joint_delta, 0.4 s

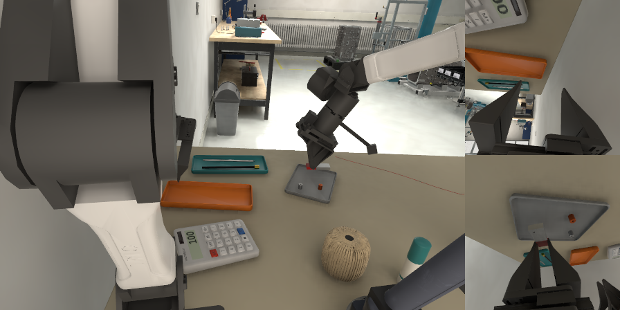R joints 26 25 91 44 71 -46, 435 -84 46, 14 44 -89, -97 25 -2, 19. L joints 0 -23 129 42 88 -12, 321 302 106, 53 -4 -85, 20 98 8, 75. Camera -204 250 425, 87 -16 -47, -16 -99 3

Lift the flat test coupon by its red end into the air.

R500590352702447190490
